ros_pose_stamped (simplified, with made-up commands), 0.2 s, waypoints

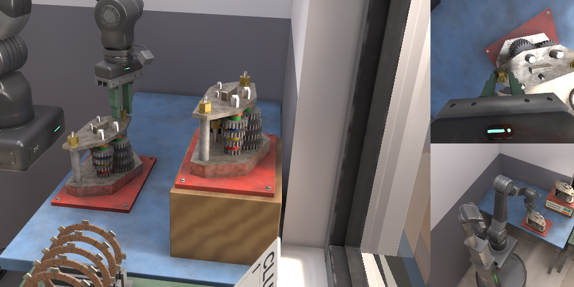R 417 -103 145, 0 0 -100, -43 -90 0, 28. Base. Camera 748 -1104 566, -10 90 -44, 99 12 3
pose: {position: {x: 0.4175, y: -0.1031, z: 0.1450}, orientation: {x: 0.975, y: -0.221, z: 0.001, w: 0.000}}
gripper: {position: 0.0284}
base: {forward: 0.0000, left: 0.0000, turn_left: 0.000}

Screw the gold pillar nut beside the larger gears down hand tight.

pose: {position: {x: 0.4179, y: -0.1027, z: 0.1451}, orientation: {x: 0.999, y: 0.035, z: 0.000, w: 0.000}}
base: {forward: 0.0001, left: 0.0002, turn_left: -0.001}
